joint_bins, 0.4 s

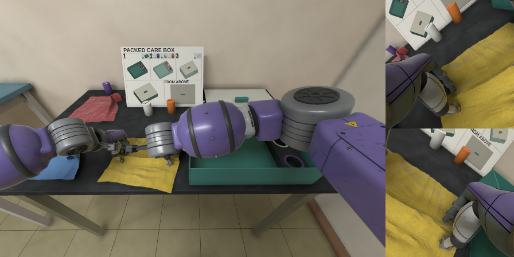R joints 117 8 -105 100 45 -82 103, 511 80 14, 1 0 -100, 100 -4 1, 33, tips 15 4 124, 21 49 125, 4 56 125, -12 51 122. L joints 96 69 -81 117 44 -58 58, 519 259 15, 0 0 -100, -100 4 0, 23, tips 15 -17 124, 21 -54 126, 4 -56 125, -12 -52 122. Torso joints 353. Base. Head 0 42. Camera 190 0 439, 74 0 -67, 0 -100 0

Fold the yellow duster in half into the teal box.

128 128 128 125 128 129 126 72 128 128 128 128 126 127 128 123 128 128 127 128 128 127 128 125 129 129 126 5 128 128 128 128 132 127 128 133 128 128 130 128 128 128 128 128 128 128
